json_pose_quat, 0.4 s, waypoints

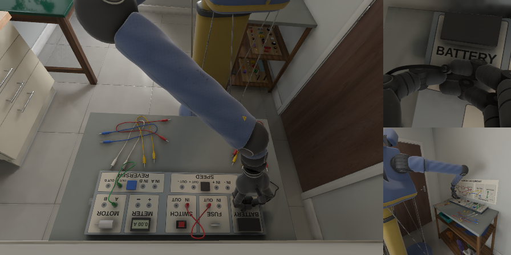R 900 -181 47, 43 14 -89, -7 -98 -19, 0, tips 0 -13 159, 15 12 160, -15 0 156. Base. Camera 961 -482 793, -49 17 -86, 21 97 8
{"arm": {"position": [0.900, -0.181, 0.047], "rotation": [0.083, -0.971, 0.057, -0.215], "gripper": 0.000, "thumb": [0.000, -0.013, 0.159], "index": [0.015, 0.012, 0.160], "middle": [-0.015, 0.000, 0.156]}, "base": [0.000, 0.000, 0.000]}

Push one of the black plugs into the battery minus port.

{"arm": {"position": [0.898, -0.182, 0.034], "rotation": [0.055, -0.986, 0.037, -0.151], "thumb": [0.000, 0.005, 0.146], "index": [0.015, -0.005, 0.151], "middle": [-0.015, -0.005, 0.152]}}
